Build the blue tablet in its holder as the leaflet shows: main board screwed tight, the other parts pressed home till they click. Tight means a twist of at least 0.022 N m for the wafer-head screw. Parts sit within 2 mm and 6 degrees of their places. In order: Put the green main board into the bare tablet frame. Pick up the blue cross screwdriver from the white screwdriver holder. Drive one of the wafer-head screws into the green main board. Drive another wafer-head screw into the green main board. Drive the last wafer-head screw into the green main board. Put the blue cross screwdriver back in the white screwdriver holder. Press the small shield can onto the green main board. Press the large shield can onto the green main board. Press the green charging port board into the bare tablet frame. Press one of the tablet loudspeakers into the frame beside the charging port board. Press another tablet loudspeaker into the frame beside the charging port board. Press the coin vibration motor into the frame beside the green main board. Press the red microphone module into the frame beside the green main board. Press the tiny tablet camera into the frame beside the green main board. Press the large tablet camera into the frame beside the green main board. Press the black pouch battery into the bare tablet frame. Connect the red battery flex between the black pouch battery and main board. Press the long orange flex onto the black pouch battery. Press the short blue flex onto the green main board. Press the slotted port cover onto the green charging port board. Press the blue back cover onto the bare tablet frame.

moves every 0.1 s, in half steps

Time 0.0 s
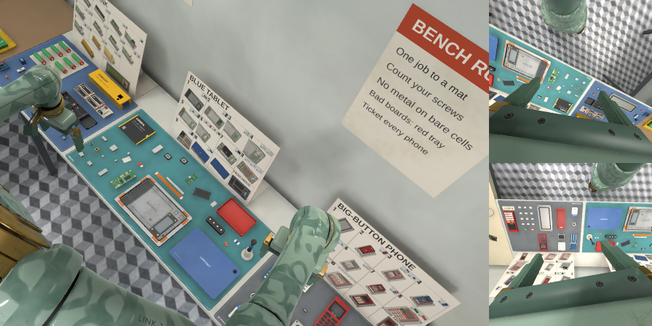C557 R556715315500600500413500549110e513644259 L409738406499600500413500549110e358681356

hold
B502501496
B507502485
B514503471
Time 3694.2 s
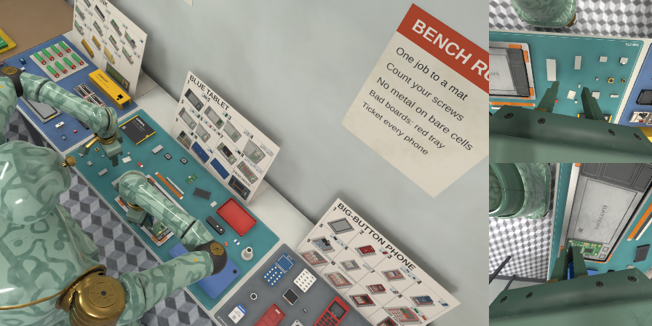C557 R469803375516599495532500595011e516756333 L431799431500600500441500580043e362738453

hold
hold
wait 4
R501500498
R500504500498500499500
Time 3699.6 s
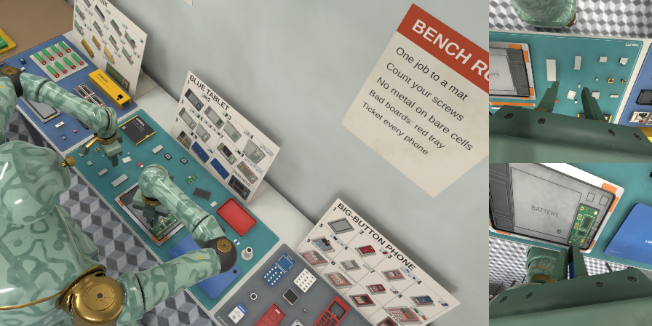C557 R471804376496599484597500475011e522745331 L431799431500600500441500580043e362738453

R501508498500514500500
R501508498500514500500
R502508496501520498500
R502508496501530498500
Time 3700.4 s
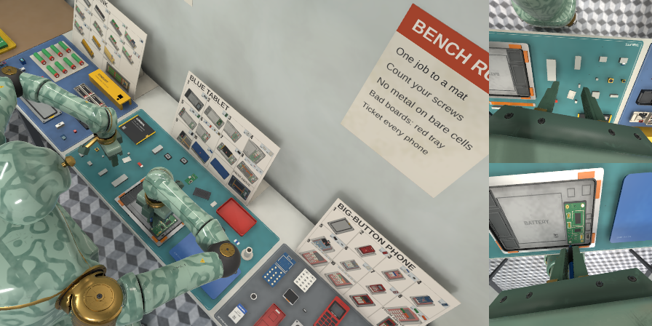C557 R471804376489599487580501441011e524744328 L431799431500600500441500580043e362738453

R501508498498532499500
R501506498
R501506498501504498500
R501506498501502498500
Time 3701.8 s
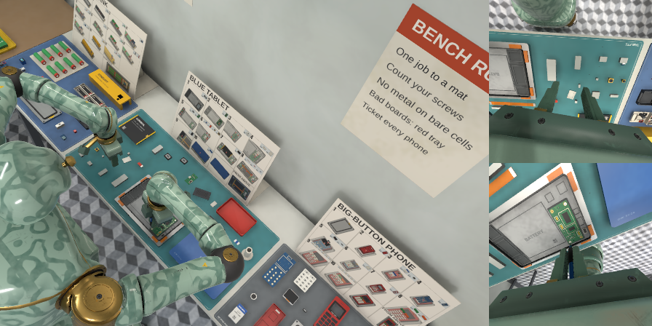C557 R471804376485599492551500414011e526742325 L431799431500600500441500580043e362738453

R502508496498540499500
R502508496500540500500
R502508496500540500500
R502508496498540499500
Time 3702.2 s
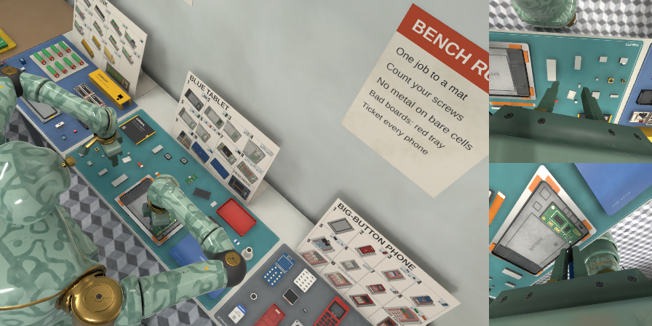C557 R472804375483598496528501404011e527742322 L431799431500600500441500580043e362738453

R502508496498542499500
R500508496499542497500
R500508496499540497500
R500508496498540499500
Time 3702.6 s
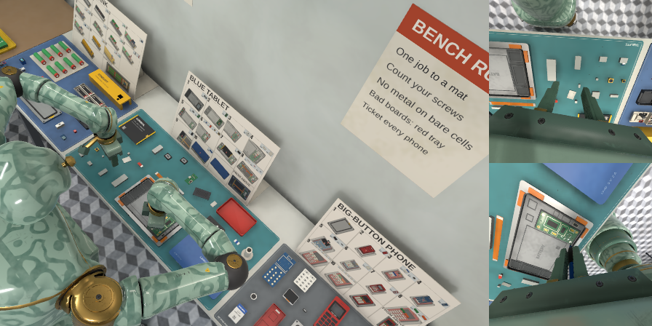C557 R472804375483599501499501400011e528741320 L431799431500600500441500580043e362738453

R500508496498540499500
R500508496498532499500
hold
hold
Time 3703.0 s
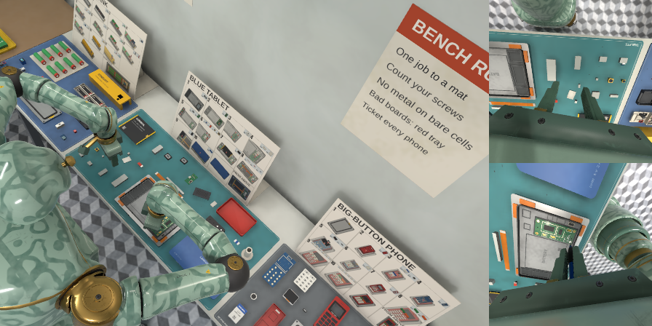C557 R472804375483599504478500402011e529740319 L431799431500600500441500580043e362738453

hold
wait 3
R502510496500510500500
R500508496500526500500
R500508496498536499500
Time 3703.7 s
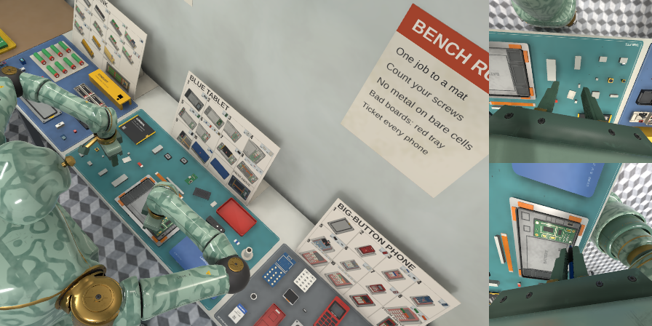C557 R472804374483598506474501404011e529740317 L431799431500600500441500580043e362738453

R499508497496540498500
R500508496498540499500
R499508497498540499500
R499508497498540499500
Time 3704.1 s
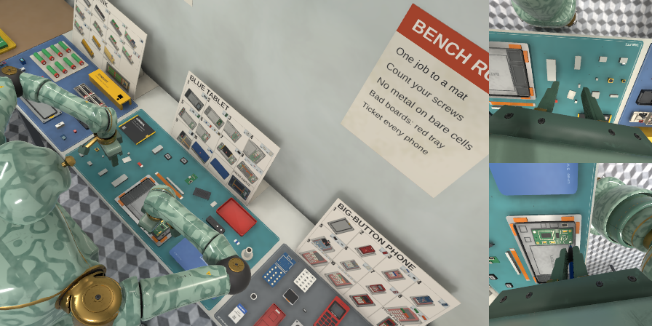C557 R471804374486598510448501415011e529739317 L431799431500600500441500580043e362738453

R500508496498540499500
R500508496500540500500
R498508495500540500500
R497508497498540499500
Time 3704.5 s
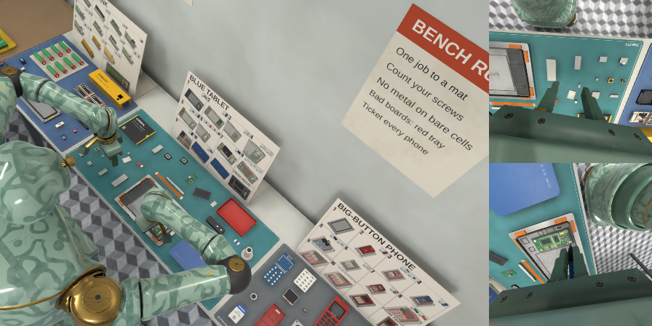C557 R471804374489598514423501436011e530738317 L431799431500600500441500580043e362738453

R499508497497540501500
R499508497497540501500
R499508497497542501500
R499508497498532499500
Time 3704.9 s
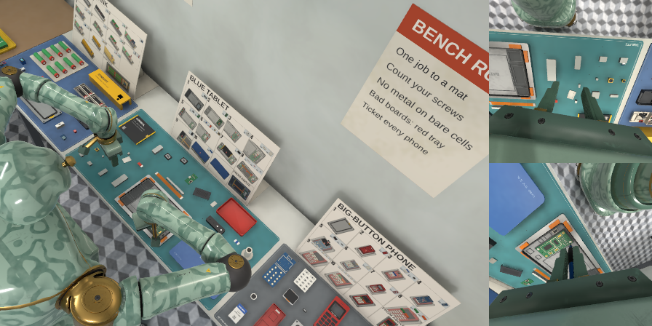C557 R471804374493598516408500460011e529737318 L431799431500600500441500580043e362738453

R499508497498516499500
hold
hold
hold
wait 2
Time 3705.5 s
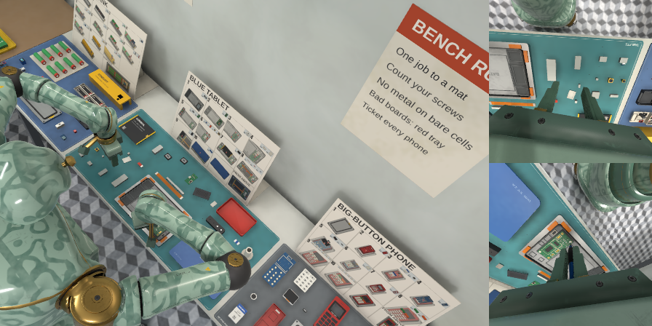C557 R471804374495598517406500467011e529737319 L431799431500600500441500580043e362738453

R501508498497510501500
R499508497497524501500
R497508497500536500500
R497508497500540500500
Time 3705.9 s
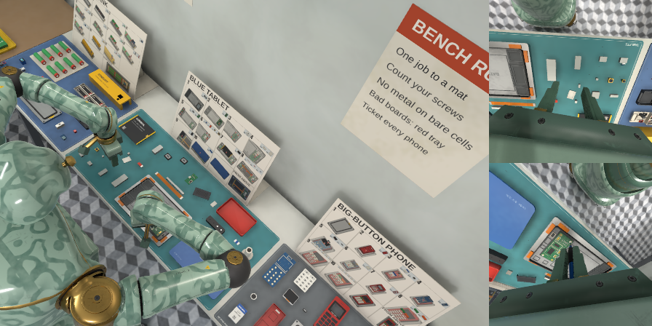C557 R471804373498598518401500485011e529737320 L431799431500600500441500580043e362738453

R497508497498534499500
R499506497497524501500
R499508497497518501500
R498508499497514501500
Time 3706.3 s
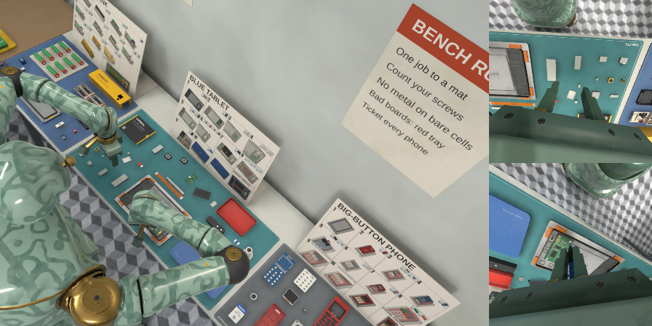C557 R470804373500598518400500501011e528736322 L431799431500600500441500580043e362738453

R498508499498514499500
R501508498499514502500
R499508497499520502500
R498508499498530499500
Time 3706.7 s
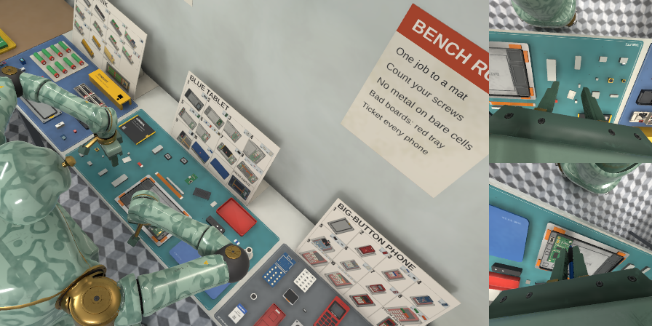C557 R470804373502598518401500514011e528735323 L431799431500600500441500580043e362738453

R498508499498536499500
R498508499499540502500
R498506499499540502500
R498506499499540502500
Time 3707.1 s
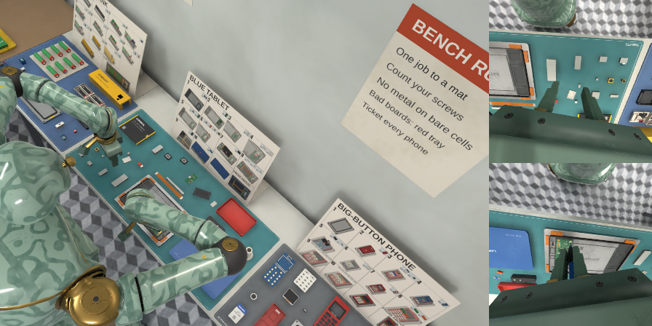C557 R470804374507598516409500541011e526734327 L431799431500600500441500580043e362738453

R496508498500540500500
R498508499500540500500
R498508499499532502500
R498508499497518501500
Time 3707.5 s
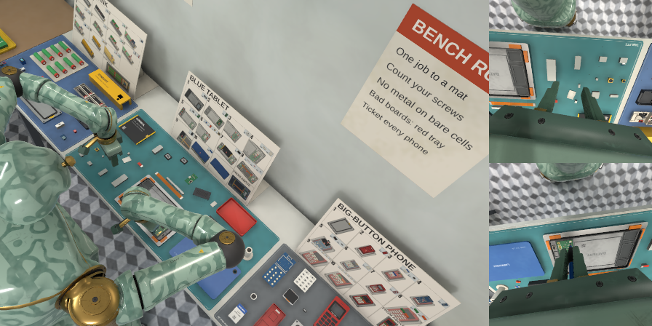C557 R470804374511598514422500562011e525732330 L431799431500600500441500580043e362738453

hold
hold
R501508498499500502500
hold
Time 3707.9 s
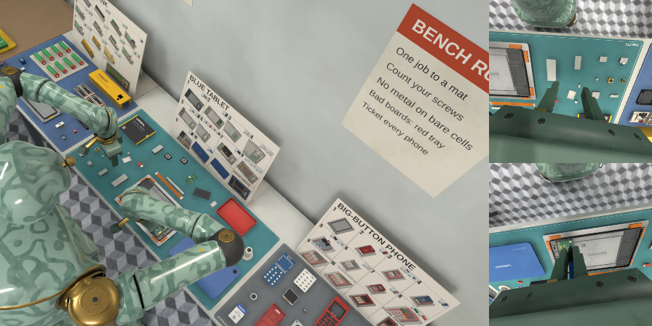C557 R470804374511598514422500563011e524731331 L431799431500600500441500580043e362738453

hold
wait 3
R501508498499508502500
R498506499499522502500
R498508499500532500500
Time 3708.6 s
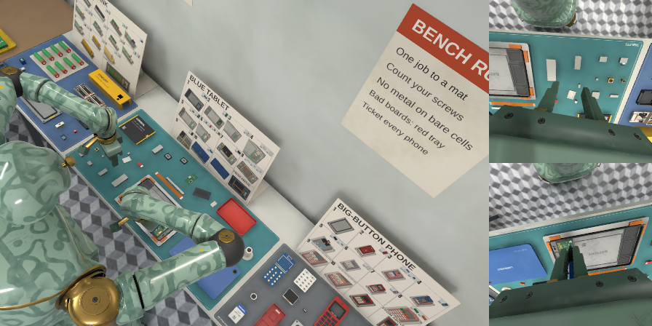C557 R469804374511599513427500568011e524731332 L431799431500600500441500580043e362738453

R497508501498536499500
R498508499499536502500
R498506499499536502500
R500506500499536502500
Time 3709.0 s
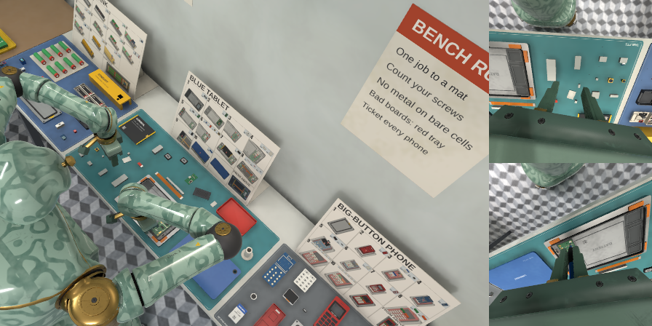C557 R469804374515598509446500584011e522729335 L431799431500600500441500580043e362738453

R500506500499538502500
R497508501500538500500
R497508501500536500500
R496506500499534502500
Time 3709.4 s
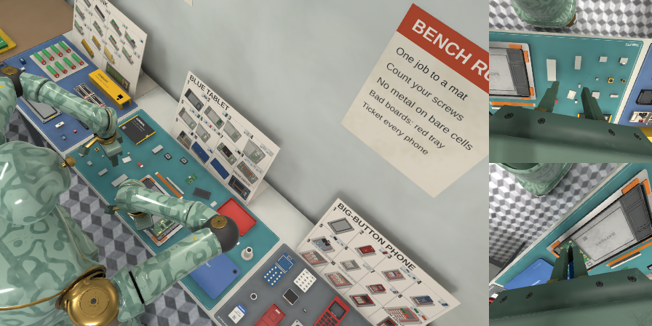C557 R469804374517598505470500595011e520726339 L431799431500600500441500580043e362738453

R494506499501536503500
R497506501502530501500
R502504501
hold
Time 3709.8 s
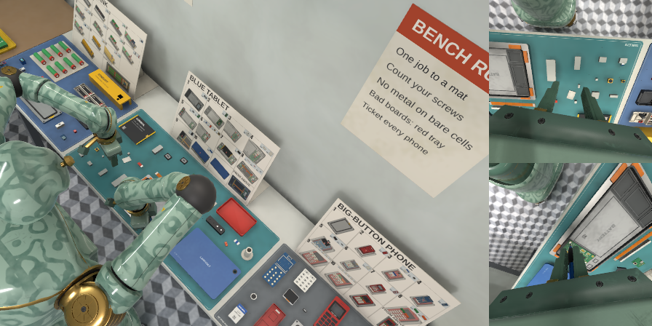C557 R469804375517598502488500599011e503697349 L431799431500600500441500580043e362738453

R503504499499502502500
hold
hold
hold
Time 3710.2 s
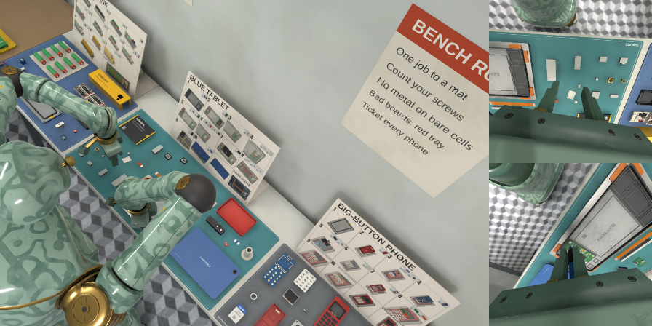C557 R469804375517598502490500599011e503697349 L431799431500600500441500580043e362738453

Re479484508
hold
hold
hold
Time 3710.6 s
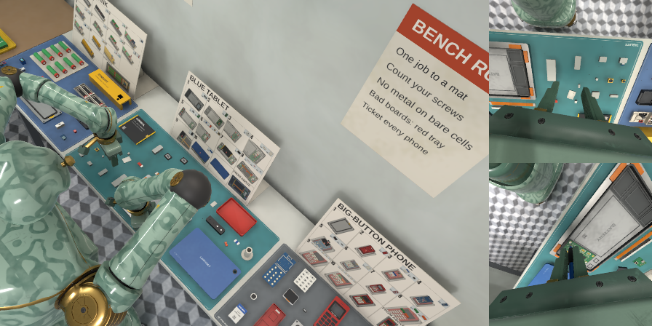C557 R469804375517598502490500599011e500694350 L431799431500600500441500580043e362738453

hold
hold
hold
hold
hold
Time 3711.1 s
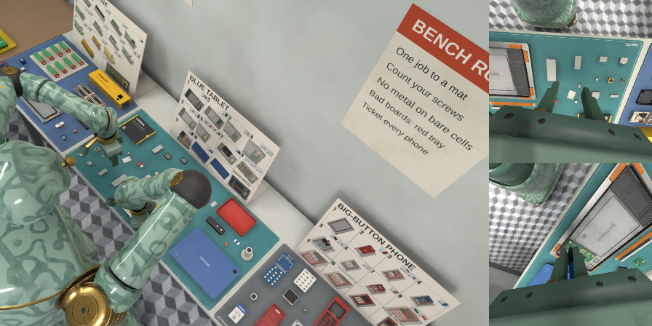C557 R469804375517599502490500599011e500694350 L431799431500600500441500580043e362738453

R501494498501500503500
R503490499500492504500
R503492497500454504500
R500498496499412502500
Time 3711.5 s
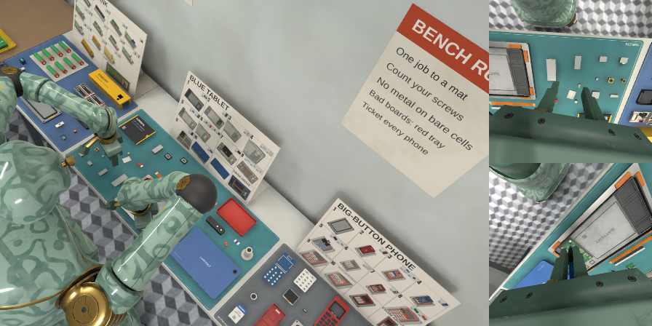C557 R469803374514599505468500595011e503694348 L431799431500600500441500580043e362738453

R501500494500390500500
R502500494501386498500
R506500496500386500500
R505498498500386500500
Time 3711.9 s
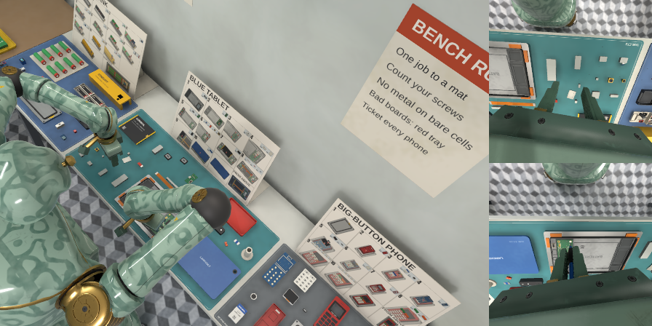C557 R470803373505599514408499540011e511698341 L431799431500600500441500580043e362738453

R505498498500386500500e547528457
R503500497501386498500
R504500500501386498500e532524466
R506500501500386500500
